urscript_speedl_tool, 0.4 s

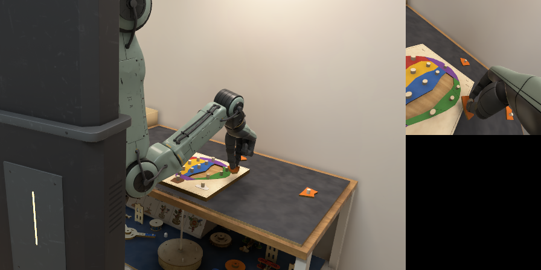R 145 495 1199, 0 100 0, 55 0 84, 0, tips 19 42 148, 22 68 150, 8 53 79, -13 50 70. Base. Camera 579, 2 32 95, 100 -8 0

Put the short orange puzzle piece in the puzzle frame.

speedl(in_tool([0.108, -0.064, 0.000, 0.01, 0.00, 1.09]), a=5)
rq_move(255)
set_thumb([0.000, 0.000, 0.000])
set_index([0.000, 0.000, 0.000])
set_middle([0.000, 0.000, 0.000])
set_ring([0.000, 0.000, 0.000])
set_base([0.000, 0.000, 0.000])
